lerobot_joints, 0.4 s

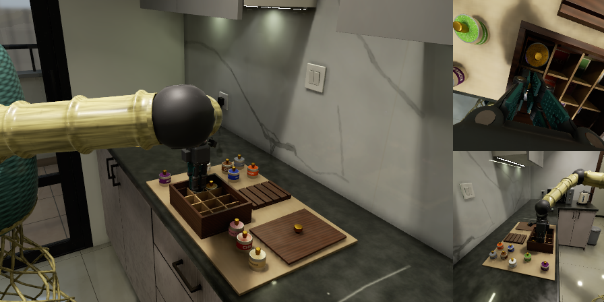R joints 101 25 69 108 94 72 -116, 664 31 81, 1 0 -100, 28 -96 0, 8. Torso joints 717. Base. Camera 458 -1013 656, 26 88 -39, 96 -27 3
{"j1.pos": 100.6, "j2.pos": 25.2, "j3.pos": 69.1, "j4.pos": 108.0, "j5.pos": 93.8, "j6.pos": 71.5, "j7.pos": -115.5, "grip.pos": 7, "t1.pos": 717.3, "forward.pos": 0.0, "left.pos": 0.0, "turn_left.pos": 0.0}

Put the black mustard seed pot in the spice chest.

{"j1.pos": 100.5, "j2.pos": 25.2, "j3.pos": 69.2, "j4.pos": 107.9, "j5.pos": 94.0, "j6.pos": 71.5, "j7.pos": -115.7, "grip.pos": 16, "t1.pos": 717.2, "forward.pos": 0.0, "left.pos": 0.0, "turn_left.pos": 0.0}
